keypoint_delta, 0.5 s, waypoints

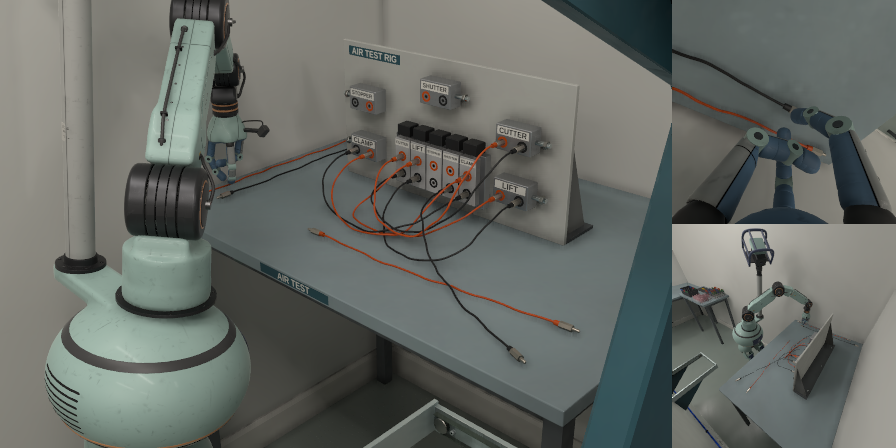R -278 731 1831, -2 100 -2, -71 -3 -71, 26, tips 0 28 102, 15 9 146, -15 8 147. Base. Camera 778, -2 43 90, 100 4 0

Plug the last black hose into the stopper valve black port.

R503533498496501498503501504t500500500i500500500m500500499
